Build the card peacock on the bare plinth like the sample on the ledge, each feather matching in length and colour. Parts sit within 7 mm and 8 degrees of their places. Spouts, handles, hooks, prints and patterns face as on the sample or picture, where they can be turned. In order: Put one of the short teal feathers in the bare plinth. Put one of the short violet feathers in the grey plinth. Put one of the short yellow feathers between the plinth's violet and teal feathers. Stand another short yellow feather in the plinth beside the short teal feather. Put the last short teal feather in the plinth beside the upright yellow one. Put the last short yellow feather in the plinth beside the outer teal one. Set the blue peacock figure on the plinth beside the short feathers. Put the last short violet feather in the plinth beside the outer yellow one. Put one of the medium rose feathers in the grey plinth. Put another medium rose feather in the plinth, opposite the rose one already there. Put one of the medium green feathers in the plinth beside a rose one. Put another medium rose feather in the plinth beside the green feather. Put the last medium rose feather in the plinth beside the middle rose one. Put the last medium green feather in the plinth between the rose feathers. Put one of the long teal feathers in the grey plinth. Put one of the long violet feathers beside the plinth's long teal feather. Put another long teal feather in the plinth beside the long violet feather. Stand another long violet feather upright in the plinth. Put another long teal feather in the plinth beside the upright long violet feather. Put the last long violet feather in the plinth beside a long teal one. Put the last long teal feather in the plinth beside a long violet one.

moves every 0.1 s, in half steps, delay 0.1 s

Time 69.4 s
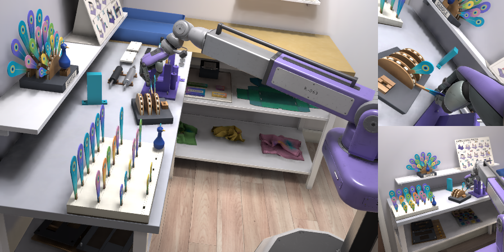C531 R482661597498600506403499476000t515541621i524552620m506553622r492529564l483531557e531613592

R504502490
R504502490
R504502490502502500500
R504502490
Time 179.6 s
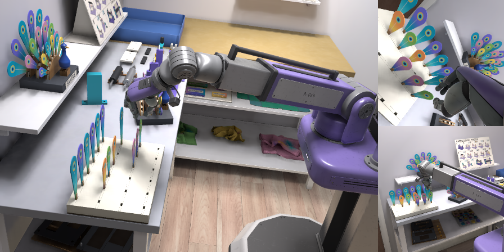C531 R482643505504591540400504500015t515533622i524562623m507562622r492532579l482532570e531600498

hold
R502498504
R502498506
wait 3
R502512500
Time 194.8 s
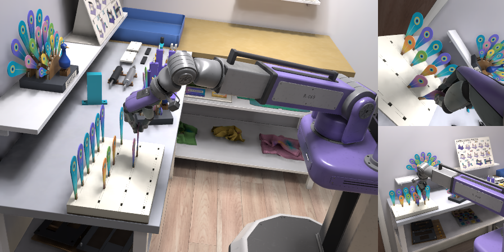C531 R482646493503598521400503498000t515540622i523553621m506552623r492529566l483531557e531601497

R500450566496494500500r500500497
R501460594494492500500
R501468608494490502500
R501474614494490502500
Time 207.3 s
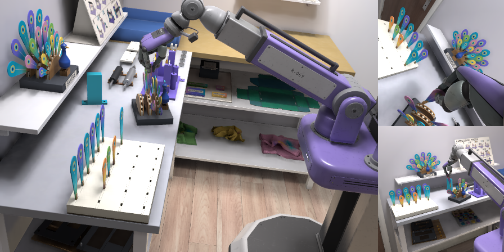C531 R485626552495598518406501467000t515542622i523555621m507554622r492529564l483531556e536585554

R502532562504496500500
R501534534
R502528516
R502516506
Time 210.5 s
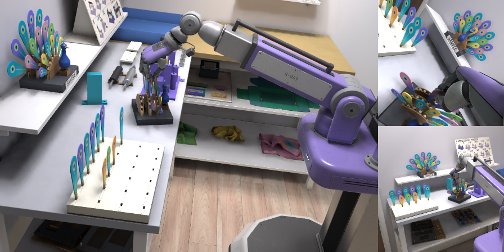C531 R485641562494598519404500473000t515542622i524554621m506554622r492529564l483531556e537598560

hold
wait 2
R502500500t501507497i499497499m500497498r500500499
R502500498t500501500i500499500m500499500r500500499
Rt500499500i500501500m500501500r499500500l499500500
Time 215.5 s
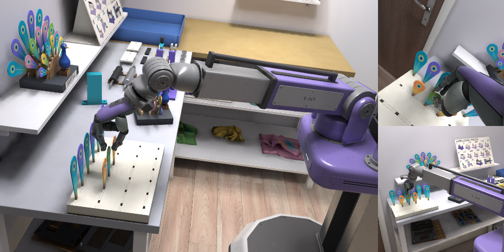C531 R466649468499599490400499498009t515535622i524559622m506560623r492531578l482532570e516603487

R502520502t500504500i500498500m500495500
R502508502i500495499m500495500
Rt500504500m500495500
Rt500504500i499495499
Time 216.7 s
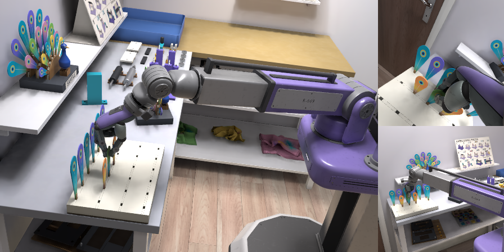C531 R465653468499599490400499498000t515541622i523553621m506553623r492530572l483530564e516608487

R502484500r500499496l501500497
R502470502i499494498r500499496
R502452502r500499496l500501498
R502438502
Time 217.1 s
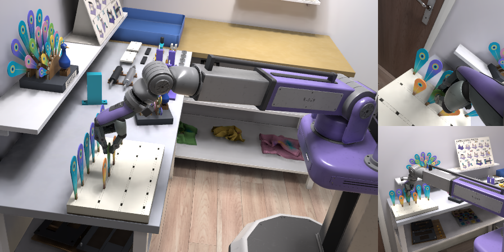C531 R465648468499599490400499498000t515541622i524553621m506553623r492528568l484530559e516603487

R504418506502498500500r500500496l500501498
R506400510508496500500
R509388520512496502500
R515388530516494502500m499492496r499501497
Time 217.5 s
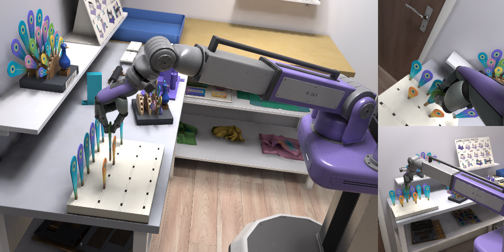C531 R466632469499600493400499496000t515541622i524553621m506553623r492528565l483531557e516592487

R521398547518492502500
R526414561520492503500
R532436575520492503500
R538458589518492502500
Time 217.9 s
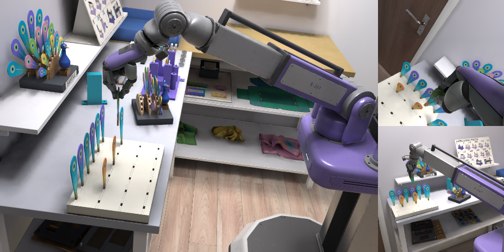C531 R471612481497600507401497490000t515541622i524553621m506553623r492529564l483531557e521572493

R541480601520492503500
R543502605520492503500
R541516607520492501500
R541526605520492501500
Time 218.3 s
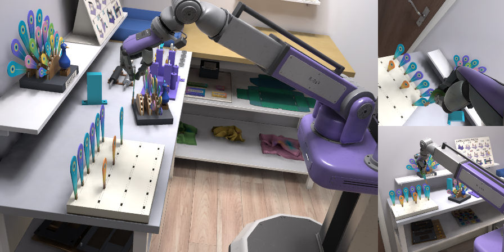C531 R478610499494598519401497485000t515541622i524553621m506553623r492529564l483531557e528571504

R539532605520492503500
R535538603520492503500
R531544603522492503500
R527552599522492503500
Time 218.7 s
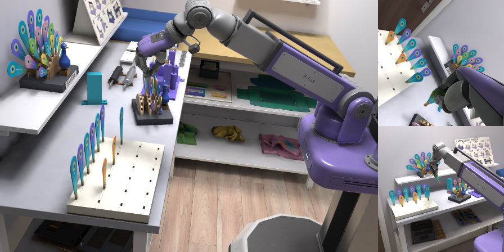C531 R485617521491595531402498479000t515541622i524553621m506553623r492529564l483531557e538579518

R521562595520492503500
R516570588516494500500
R508568576512496500500
R500558556
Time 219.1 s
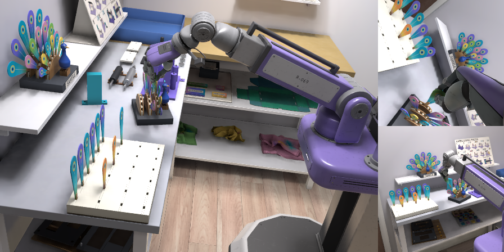C531 R489630540489590542404500474000t515541622i524553621m506553623r492529564l483531557e544591531

R497544538
R497530522
R500514512
Rt501515494i499495499
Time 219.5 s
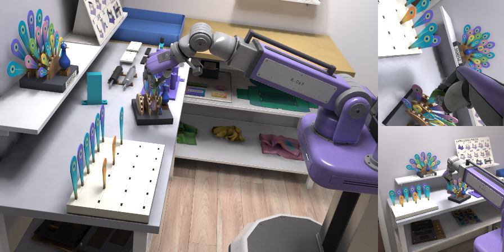C531 R489639547488589544404501473000t515541622i524553621m506553623r492529564l483531557e544599537

hold
hold
hold
R500500502
R500502504
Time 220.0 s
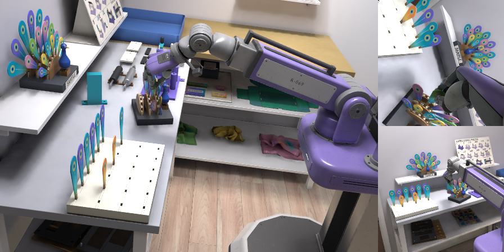C531 R489639547488589544404500473000t515541622i524553621m506553623r492529564l483531557e544600537

R498506506
R498506506
R498508508
R500508508
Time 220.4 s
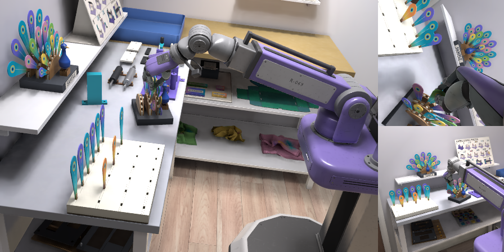C531 R488640548488589544404500473000t515541622i524553621m506553623r492529564l483531557e544601538

R500508508
R500508508
R500508508
R500508508
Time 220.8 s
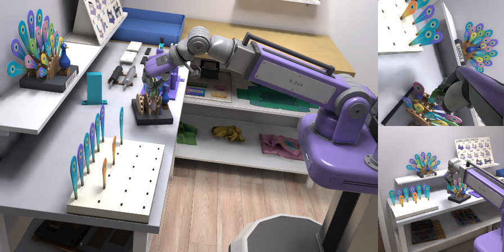C531 R488642549488589544404500473000t515541622i524553621m506553623r492529564l483531557e544603539

R500508508
R500508508500498500500
R500506506
R500506506
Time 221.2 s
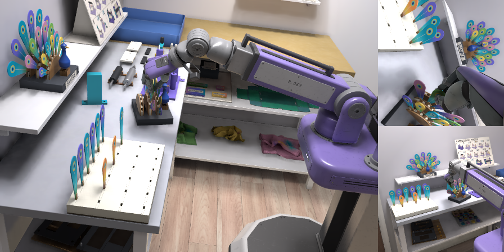C531 R487644550488589544404501473000t515541622i524553621m506553623r492529564l483531557e543604540

R500506506
R502504504
R502498502
hold
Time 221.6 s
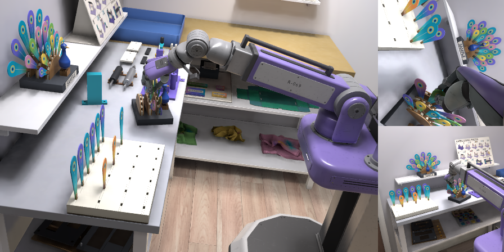C531 R487645551488589544404501472000t515541622i524553621m506553623r492529564l483531557e543605541

hold
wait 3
R502500500t501513494i499496499r500500499
R502500498t501505498i500499500m500497499
R502500498t500499500i500501500m500501500r499500500l499500500
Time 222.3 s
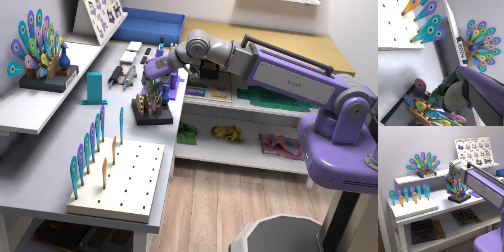C531 R487645551488589544404501472000t515540622i524554621m506553623r492529564l483531557e544605540

R502500500r499500500l499500500
R502500500m500501500r500500499l501500500
R502502498t500499500i500501500m500501500r501500500l501500500
Rt500498500i500502501m500502500
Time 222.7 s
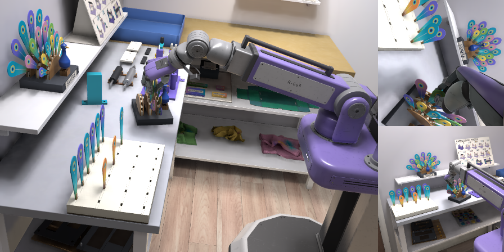C531 R487645550488589544404501472001t515539622i524555621m506554623r492529564l482531556e544605540

R502498498t500494500i500507502m500507500r500500503l500500502
R502480496t500493500i500507502m500507500l500500508
R502460490t500496500m500506500r499501509l500500506
R501444480502502500500l500501508
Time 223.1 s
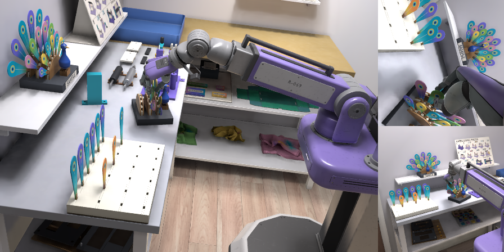C531 R488644549488589544404501472013t514533622i524561623m506561623r492529567l482531560e544604540

R493440464504504500500l500501504
R478450437506510500500r500501503
R462464411510518498500r500501503l500501502
R453478397512522498500r500501503l500501502
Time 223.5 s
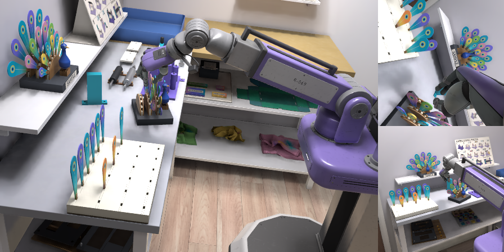C531 R485633540490588547403502477015t514533622i524562623m506563623r492530575l482532566e541596532

R449486393512522498500r500501503l500501505
R449494395512520498500
R451500397512520498500
R458508415510516498500
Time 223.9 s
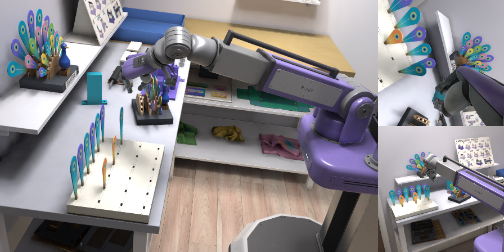C531 R474631518500583556400505493015t514533622i524562623m506563623r492531578l482532570e527593507

R470512437506510500500
R483516464502504500500
R494514484500502500500
R500510498
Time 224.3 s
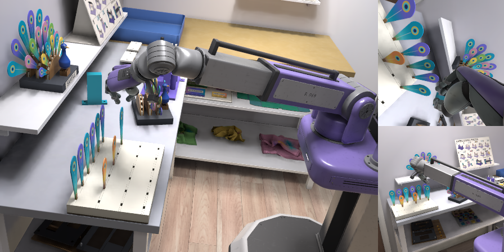C531 R469633507504581559400505500015t514533622i524562623m506563623r492531578l482532570e517595490

hold
hold
hold
R502512502
R500528502t501502500i500497500m500498500
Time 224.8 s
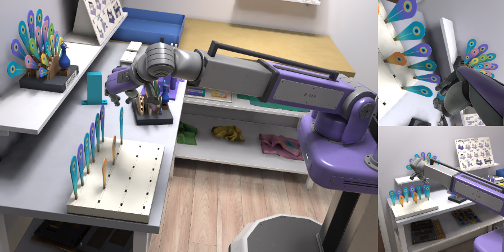C531 R469635506504581559400505500015t514533622i524562623m506563623r492531578l482532570e517597490

R500544502t501505500i500494499m500495500
R500548502498500498500m500495500
R502540502t500504500i500495499m500495500
R502526502t500504500i500495499m500495500
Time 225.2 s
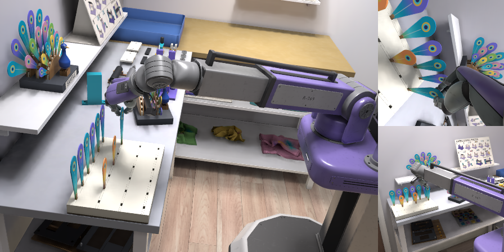C531 R468644506505581558400506500006t515537622i524557622m506558623r492531578l482532570e517603490

Rt500504500i500495499m500495500
R502502502t500504500m500495500
Rt500503498i499498499m500499499r500500499
Rt501509496i498496499m500497498r500499497l501499498
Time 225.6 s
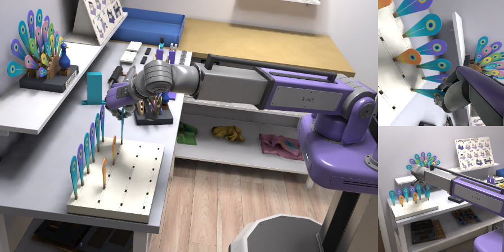C531 R468646506505581558400506500000t515539623i524553621m506553624r492531578l482532570e516606490

Rt502515493i498494498m500495496r500499496l501499496
Ri498493498m500494497r500499496l502499496
Ri498492497r500499496l502499496
Rm499494497r500499496l501499496
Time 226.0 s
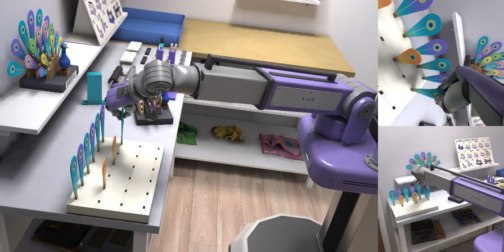C531 R468646506505581558400506500000t515541621i523553621m507553622r492530575l483531566e516606490

Rr500499496l501499496
R502496502i499493498r500499496l501499496
R502494502r500499496l501500496
R502484502
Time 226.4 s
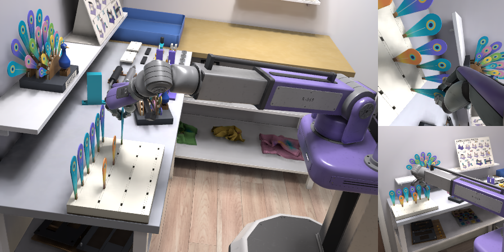C531 R468646506505581558400506500000t515541621i524553621m506553622r492529571l484530561e517606490

R502468502r500499496
R500454508r500499496l500500498
R500446516
R493452542494498500500
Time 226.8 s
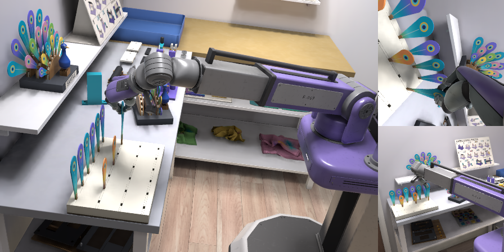C531 R468640507505581558400506500000t515540621i524552620m506553622r492528567l484530558e516602490

R484468576486496500500r500500497l500501500
R475484605476496499500
R473498617468494499500
R473504621462494499500
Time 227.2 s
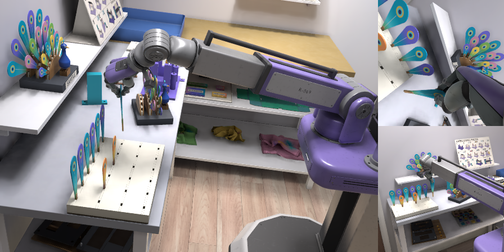C531 R464635523505587548400507497000t515540621i524552620m506553622r492528565l483531557e514594505

R475508623460494497500
R477510623460492497500
R481510624462492499500
R485510624460494499500
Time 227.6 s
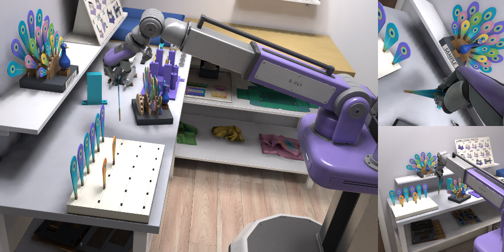C531 R459637546505597523401507489000t515540621i524552620m506553622r492528565l483531557e509592537

R489512626460494497500
R493512624460492497500
R499512624462492497500
R505512624460494497500
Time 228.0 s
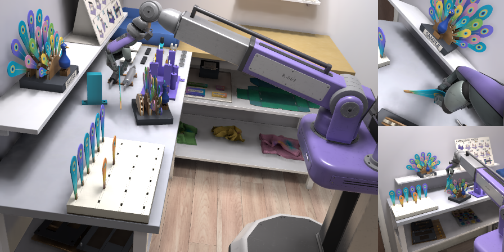C531 R457641574507599492402505482000t515540621i524552620m506553622r492528565l483531557e504595580

R509514622460494497500
R511514624460494499500
R515516620462494497500
R521520615466494497500
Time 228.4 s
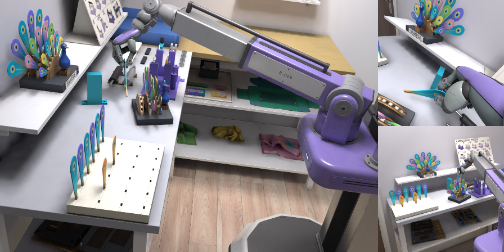C531 R458643594508595469403501477000t515540621i524552620m506553622r492528565l483531557e503600605

R525526603472494497500
R526530569482496500500
R525532525490498500500
R520526491
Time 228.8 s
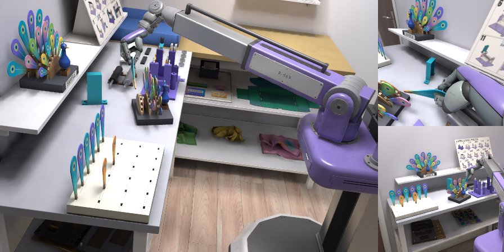C531 R464650611511587452404498474000t515540621i524552620m506553622r492528565l483531557e505611632

R515518478
R508508482
hold
hold
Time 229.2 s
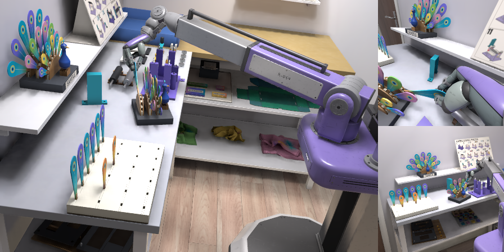C531 R466653608511587452404498474000t515540621i524552620m506553622r492528565l483531557e507613629

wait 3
R500498498
hold
R502498498
hold
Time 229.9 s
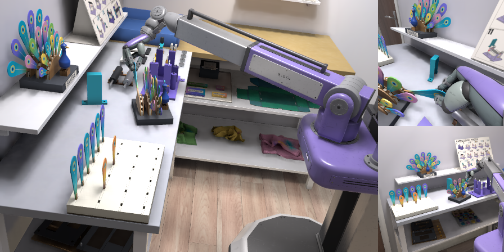C531 R465652608511587452404498474000t515540621i524552620m506553622r492528565l483531557e507613629

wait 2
R500498498500502498500
R498500498500504494500
R498500498502504492500
R498500500502502492500
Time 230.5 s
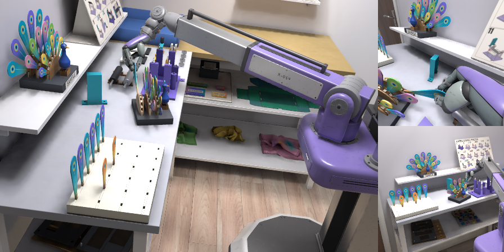C531 R465653608513587452403501475000t515540621i524552620m506553622r492528565l483531557e506613628

R500500498
R502502494500502498500
R504502490
R504502490
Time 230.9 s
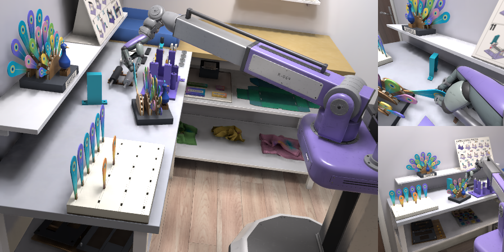C531 R465653607515587453403504477000t515540621i524552620m506553622r492528565l483531557e506613627

R504502490
R504502490
R504502490
R504502490500500498500
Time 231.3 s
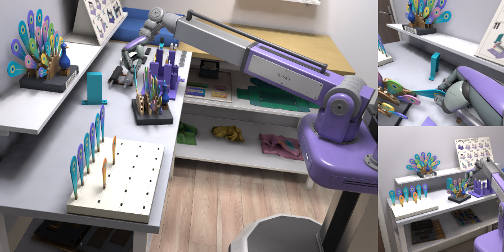C531 R465654606515587453403504477000t515540621i524552620m506553622r492528565l483531557e506614626

R504502490
R504502490
R504504490
R504504490500502498500
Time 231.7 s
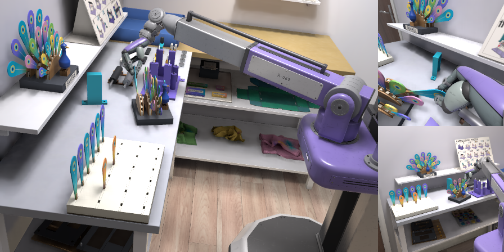C531 R466655603516587453403505477000t515540621i524552620m506553622r492528565l483531557e506615624

R504502492
R504502492
R504502492
hold
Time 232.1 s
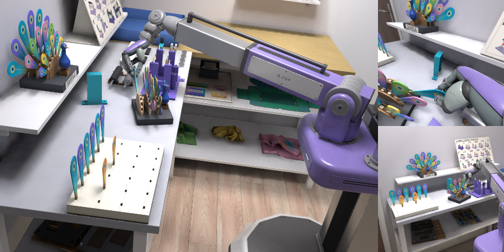C531 R466656602516587453403506478000t515540621i524552620m506553622r492528565l483531557e507615622

hold
R502498500
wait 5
Rt501507497i499497499m500497499
R502500500t501500500i500501500m500499500r500500499
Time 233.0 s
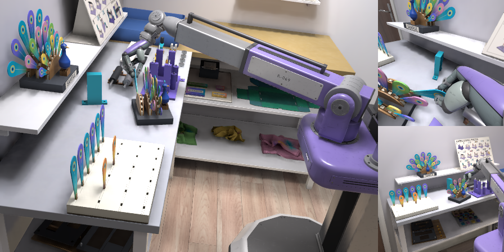C531 R467656601516587453403506478000t515540621i524552620m506553622r492528565l483531557e507615622

Rt500499500m500501500r500500499
R500500500r499500500
R500500500t500500499i500501500m500502499r499500500
R502502502t500499500m500502500r500500499
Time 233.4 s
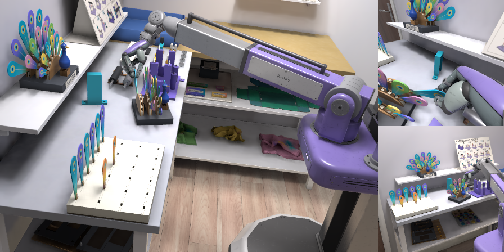C531 R466657602516587453403506478001t515538622i524553621m506555622r492528565l483531557e507616622

Rt500495500i500505501m500505500r501500500l500500501
R502498502t500493500i500509502m500507500r500502505l500500502
R500480504m500506500r500501506l499500509
R498462508t500498500i499505501r499502510l499500506
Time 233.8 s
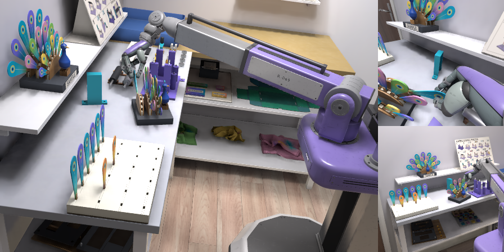C531 R466656602516587453403506478014t515532621i524561623m506561622r492529569l483531560e507615623

R496446508502500500500r499502508l500501509
R496440500l500501506
R493442466508502500500l500501506
R492450430514502502500r500501501l500501502
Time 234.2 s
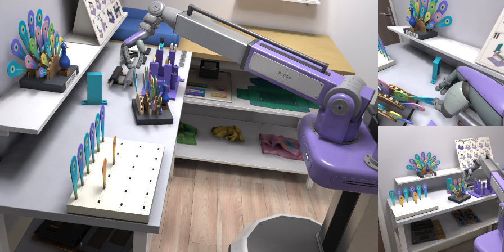C531 R465646603516587454403506478016t515532622i523563623m506563622r491531577l482532568e506608623

R491462400524504505500l500501502
R491470388530504505500
R491478380534506505500
R491480380536506505500
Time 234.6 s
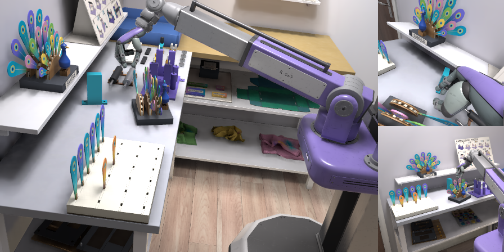C531 R462639580512595472402508483016t515532622i523563623m506563622r491532578l482532570e506596594

R491482382536506507500
R489482382536504507500
R491484382534504505500
R491484384534506505500
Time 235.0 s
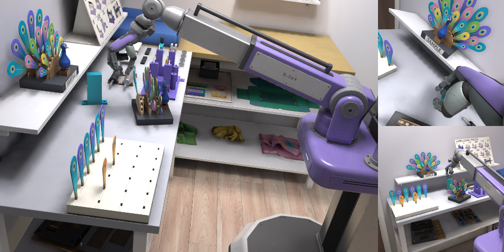C531 R460637560509599494401508488016t515532622i523563623m506563622r491532578l482532570e507592570

R491484382534506505500
R491484382536506507500
R489484382536504507500
R491486384534504505500
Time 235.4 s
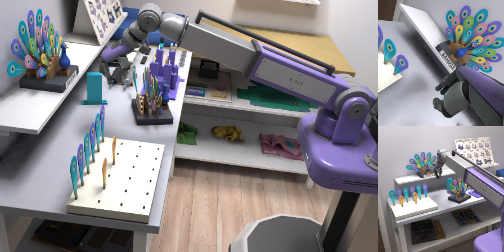C531 R458634536505598518400506494016t515532622i523563623m506563622r491532578l482532570e507589538

R491490388532504505500
R491494392528504505500
R492502410518504502500
R496510436510502500500
